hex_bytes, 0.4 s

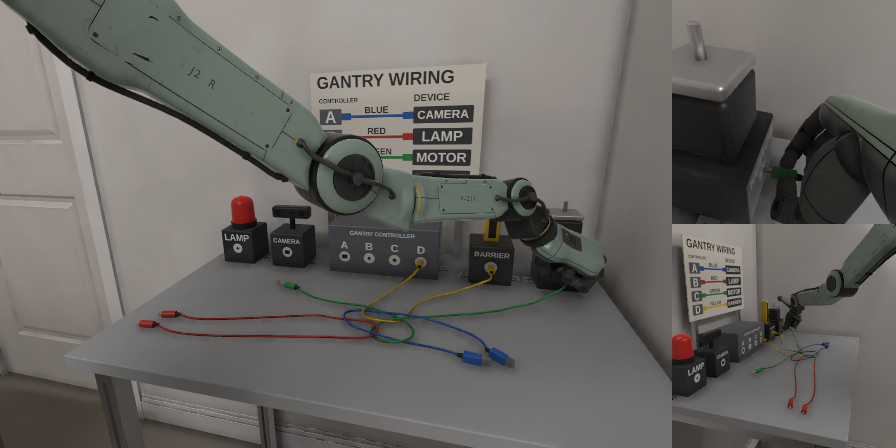R 455 364 751, 18 87 45, 92 0 -38, 0, tips 19 42 128, 25 67 131, 8 54 76, -14 52 68. Base. Camera 398, -1 29 96, 100 3 0

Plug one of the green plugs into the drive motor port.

8377F8820800800800FFF7F48187FA8037EE7F4800800800800800800803800803
